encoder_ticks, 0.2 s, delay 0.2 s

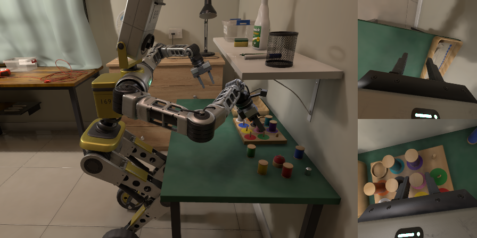R joints 80 33 -76 96 52 -82 62, 581 -130 762, 57 -1 -82, -1 -100 0, 39. L joints 134 76 -118 127 -91 78 -43, 409 294 830, 42 -3 -91, 90 -6 42, 49. Torso joints 177. Base. Camera 246 -1012 1212, -1 91 -42, 100 0 -3
2960,2424,1179,3138,2636,1114,2749,39,3572,2909,701,3498,1008,2937,1561,49,177,0,0,2048

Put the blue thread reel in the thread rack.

2984,2435,1200,3177,2662,1070,2757,39,3572,2909,701,3498,1008,2937,1561,49,177,0,0,2048
